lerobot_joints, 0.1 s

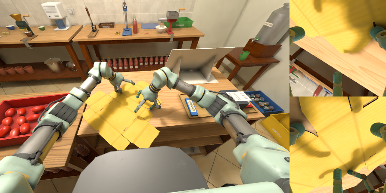R joints 61 26 -63 95 -135 96 129, 522 -30 891, 5 43 -90, 13 89 43, 111, tips 0 -64 146, 55 32 147, -55 32 147. L joints 62 16 -48 62 -145 80 142, 712 74 901, 41 -41 -81, -57 58 -58, 110, tips 0 63 147, 55 -32 147, -55 -32 147. Torso joints 381. Base. Camera 105 -8 1415, 68 -6 -73, -9 -100 0
{"right_j1.pos": 61.1, "right_j2.pos": 26.1, "right_j3.pos": -63.4, "right_j4.pos": 95.0, "right_j5.pos": -134.6, "right_j6.pos": 95.9, "right_j7.pos": 129.1, "right_grip.pos": 78, "right_thumb_x.pos": 0.0, "right_thumb_y.pos": -63.6, "right_thumb_z.pos": 146.2, "right_index_x.pos": 54.9, "right_index_y.pos": 31.6, "right_index_z.pos": 146.7, "right_middle_x.pos": -54.9, "right_middle_y.pos": 31.6, "right_middle_z.pos": 146.7, "left_j1.pos": 61.7, "left_j2.pos": 16.0, "left_j3.pos": -48.4, "left_j4.pos": 62.3, "left_j5.pos": -144.6, "left_j6.pos": 80.3, "left_j7.pos": 142.3, "left_grip.pos": 78, "left_thumb_x.pos": 0.0, "left_thumb_y.pos": 62.8, "left_thumb_z.pos": 146.7, "left_index_x.pos": 54.7, "left_index_y.pos": -32.0, "left_index_z.pos": 146.5, "left_middle_x.pos": -54.7, "left_middle_y.pos": -31.7, "left_middle_z.pos": 146.6, "t1.pos": 380.9, "forward.pos": 0.0, "left.pos": 0.0, "turn_left.pos": 0.0}

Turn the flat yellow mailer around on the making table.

{"right_j1.pos": 61.8, "right_j2.pos": 26.4, "right_j3.pos": -62.1, "right_j4.pos": 88.3, "right_j5.pos": -132.9, "right_j6.pos": 94.2, "right_j7.pos": 125.2, "right_grip.pos": 81, "right_thumb_x.pos": 0.0, "right_thumb_y.pos": -69.5, "right_thumb_z.pos": 145.6, "right_index_x.pos": 54.5, "right_index_y.pos": 31.5, "right_index_z.pos": 146.4, "right_middle_x.pos": -54.5, "right_middle_y.pos": 31.6, "right_middle_z.pos": 146.4, "left_j1.pos": 61.0, "left_j2.pos": 19.0, "left_j3.pos": -49.7, "left_j4.pos": 65.8, "left_j5.pos": -141.2, "left_j6.pos": 83.4, "left_j7.pos": 136.9, "left_grip.pos": 81, "left_thumb_x.pos": 0.0, "left_thumb_y.pos": 68.7, "left_thumb_z.pos": 145.5, "left_index_x.pos": 55.0, "left_index_y.pos": -32.2, "left_index_z.pos": 146.5, "left_middle_x.pos": -54.9, "left_middle_y.pos": -31.8, "left_middle_z.pos": 146.5, "t1.pos": 380.7, "forward.pos": 0.0, "left.pos": 0.0, "turn_left.pos": 0.0}
